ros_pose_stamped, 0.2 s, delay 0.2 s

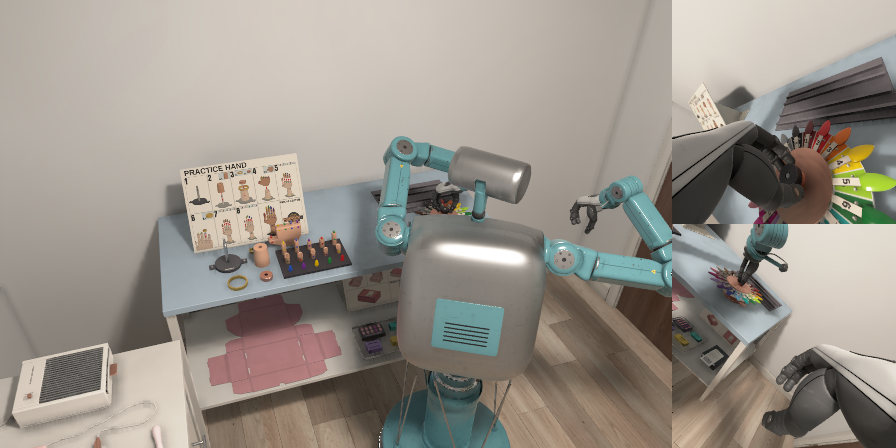R 399 -344 165, -1 0 -100, 86 51 -1, 40, tips 15 20 125, 24 75 125, 7 74 125. L 522 100 91, 0 0 -100, -26 -97 0, 26, tips 15 -24 125, 24 -64 126, 6 -66 126. Base. Camera -1191 83 1221, 79 20 -58, 23 -97 -2
right_pose: {position: {x: 0.3990, y: -0.3438, z: 0.1646}, orientation: {x: -0.493, y: -0.870, z: 0.003, w: 0.002}}
right_gripper: {position: 0.0397}
right_thumb: {thumb_x: 0.0153, thumb_y: 0.0197, thumb_z: 0.1248}
right_index: {index_x: 0.0237, index_y: 0.0745, index_z: 0.1252}
right_middle: {middle_x: 0.0068, middle_y: 0.0742, middle_z: 0.1247}
left_pose: {position: {x: 0.5220, y: 0.0995, z: 0.0912}, orientation: {x: 0.992, y: -0.129, z: 0.002, w: 0.001}}
left_gripper: {position: 0.0258}
left_thumb: {thumb_x: 0.0151, thumb_y: -0.0239, thumb_z: 0.1246}
left_index: {index_x: 0.0243, index_y: -0.0640, index_z: 0.1262}
left_middle: {middle_x: 0.0064, middle_y: -0.0655, middle_z: 0.1255}
base: {forward: 0.0000, left: 0.0000, turn_left: 0.000}

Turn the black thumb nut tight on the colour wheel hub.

right_pose: {position: {x: 0.3990, y: -0.3440, z: 0.1646}, orientation: {x: -0.493, y: -0.870, z: 0.003, w: 0.002}}
right_thumb: {thumb_x: 0.0154, thumb_y: 0.0194, thumb_z: 0.1249}
right_index: {index_x: 0.0237, index_y: 0.0743, index_z: 0.1259}
right_middle: {middle_x: 0.0068, middle_y: 0.0742, middle_z: 0.1248}
left_pose: {position: {x: 0.5221, y: 0.0991, z: 0.0906}, orientation: {x: 0.949, y: -0.315, z: 0.001, w: 0.001}}
left_gripper: {position: 0.0081}
left_thumb: {thumb_x: 0.0180, thumb_y: -0.0542, thumb_z: 0.1144}
left_index: {index_x: 0.0212, index_y: -0.0484, index_z: 0.1198}
left_middle: {middle_x: 0.0054, middle_y: -0.0517, middle_z: 0.1191}
base: {forward: 0.0000, left: -0.0001, turn_left: 0.000}
